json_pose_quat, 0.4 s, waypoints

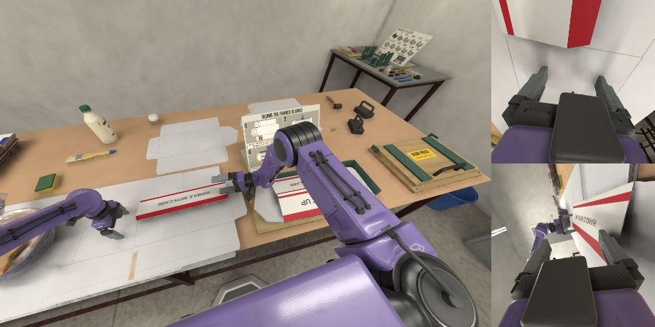R 532 -23 928, 22 95 -20, 0 -21 -98, 94. L 507 400 860, 0 0 -100, -100 5 0, 93. Base. Head -17 50. Camera 122 -24 1544, 62 -19 -76, -29 -96 0
{"right": {"position": [0.532, -0.023, 0.928], "rotation": [0.626, -0.771, 0.071, -0.086], "gripper": 0.094}, "left": {"position": [0.507, 0.400, 0.860], "rotation": [0.001, -0.691, 0.723, 0.000], "gripper": 0.093}, "base": [0.000, 0.000, 0.000], "head": [-0.294, 0.871]}

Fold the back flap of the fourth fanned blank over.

{"right": {"position": [0.510, -0.038, 0.924], "rotation": [0.625, -0.773, 0.072, -0.083]}, "left": {"position": [0.506, 0.400, 0.852], "rotation": [0.000, -0.689, 0.725, -0.001], "gripper": 0.094}, "base": [0.000, 0.000, -0.001]}
